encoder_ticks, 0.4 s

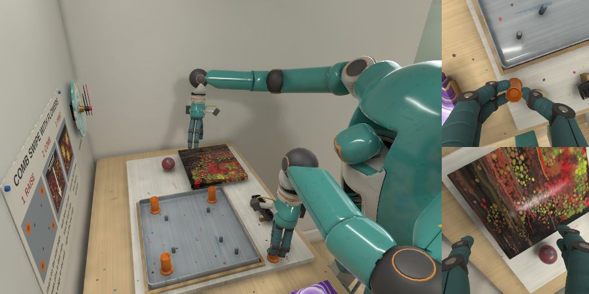R joints 56 64 -32 67 83 -91 -68, 540 -424 96, 6 20 -98, 23 95 21, 126, tips 0 -75 145, 12 74 147, -12 74 146. L joints 70 49 -67 124 -115 89 -13, 368 100 59, 13 -3 -99, -19 -98 1, 15, tips 0 16 146, 12 -16 146, -12 -16 147. Torso joints 475. Base. Camera 558 630 613, -9 -88 -46, -99 10 1
2688,2776,1682,2815,2991,1018,1279,126,0,-75,145,12,74,147,-12,74,146,2845,2605,1282,3463,743,3063,1896,15,0,16,146,12,-16,146,-12,-16,147,475,0,0,2048

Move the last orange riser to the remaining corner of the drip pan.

2688,2776,1682,2815,2991,1018,1279,126,0,-76,145,12,74,147,-12,74,146,2886,2615,1319,3476,805,3095,1902,0,0,9,143,12,-11,145,-12,-9,145,475,0,0,2048
